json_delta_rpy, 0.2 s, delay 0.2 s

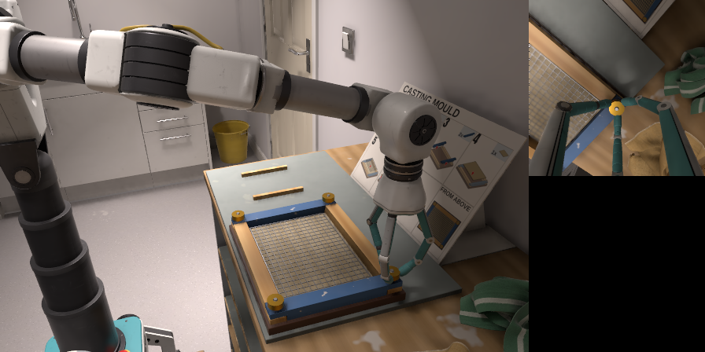R 679 -501 919, 0 0 -100, 20 -98 0, 22, tips 0 -18 198, 16 6 198, -14 10 198. Base. Camera 315 -1049 1459, 21 86 -47, 96 -27 -6

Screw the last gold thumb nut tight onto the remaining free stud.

{"arm": {"rotation": {"roll": 0.0, "pitch": -0.4, "yaw": -10.8}, "grip": 0.04, "index": {"index_x": -1.6, "index_y": 1.9, "index_z": 0.0}, "middle": {"middle_x": -0.4, "middle_y": -1.1, "middle_z": 0.0}}}
